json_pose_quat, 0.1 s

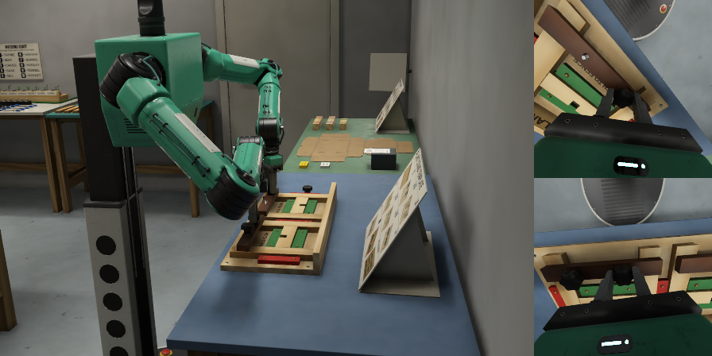R 329 -22 78, 1 -1 -100, -9 100 -1, 34. L 332 253 79, 0 0 -100, -60 80 0, 34. Base. Camera 678 -1617 681, -18 94 -29, 98 18 -3
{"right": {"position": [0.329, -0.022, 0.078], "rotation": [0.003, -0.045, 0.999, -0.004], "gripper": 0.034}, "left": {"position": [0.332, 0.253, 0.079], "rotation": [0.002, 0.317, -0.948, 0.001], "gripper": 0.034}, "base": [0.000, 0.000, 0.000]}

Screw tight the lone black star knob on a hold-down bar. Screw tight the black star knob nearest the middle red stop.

{"right": {"position": [0.331, -0.023, 0.079], "rotation": [0.002, 0.055, 0.998, -0.001], "gripper": 0.022}, "left": {"position": [0.334, 0.254, 0.079], "rotation": [-0.002, 0.216, -0.976, 0.002], "gripper": 0.022}}
